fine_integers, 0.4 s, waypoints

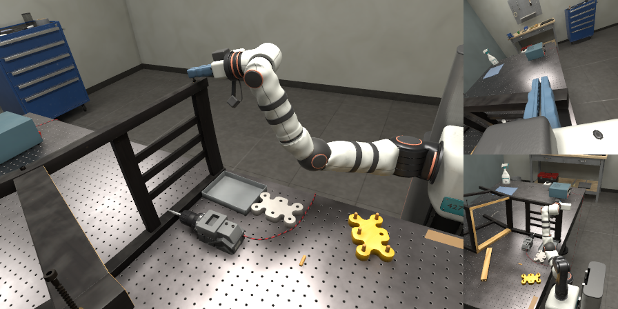R 256 -700 354, 11 -98 -19, -99 -10 -4, 3. Camera 876 -182 627, -68 -47 -56, -51 86 -10
25584,-70044,35444,14191,-13253,12146,281

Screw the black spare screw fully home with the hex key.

25678,-70030,35104,13675,-13758,11433,0
